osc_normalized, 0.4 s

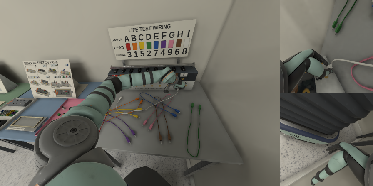R 57 -299 383, -21 -43 -88, 50 72 -47, 81, tips 13 -10 103, 18 89 104, 3 90 105. L 658 211 896, 39 27 -88, -56 83 0, 0, tips 13 -31 104, 13 -50 104, 5 -38 52. Base. Head 41 37. Camera 138 57 1348, 51 52 -68, 65 -76 -10

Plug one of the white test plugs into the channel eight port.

[0.000, 0.000, 0.000, 0.000, 0.000, 0.000, -1.00, 0.000, 0.000, 0.000, 0.000, 0.000, 0.000, 0.000, 0.000, 0.000, 0.033, 0.020, 0.003, -0.026, 0.038, 0.029, 1.00, 0.000, 0.000, 0.000, 0.000, 0.000, 0.000, 0.000, 0.000, 0.000, 0.000, 0.000, 0.000, 0.000, 0.000]
